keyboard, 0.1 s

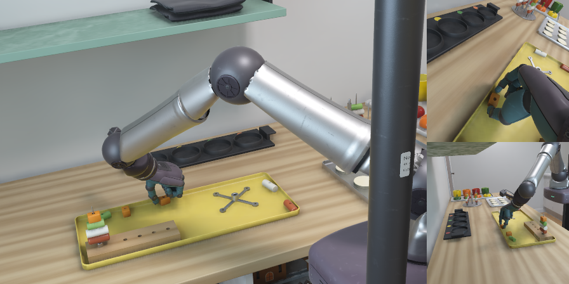R -180 653 1141, -16 95 27, 86 0 50, 18, tips 15 24 125, 16 70 125, 7 44 74, -9 40 66, -22 39 59. Base. Camera 1498, -4 41 91, 100 9 0

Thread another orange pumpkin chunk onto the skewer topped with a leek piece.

-
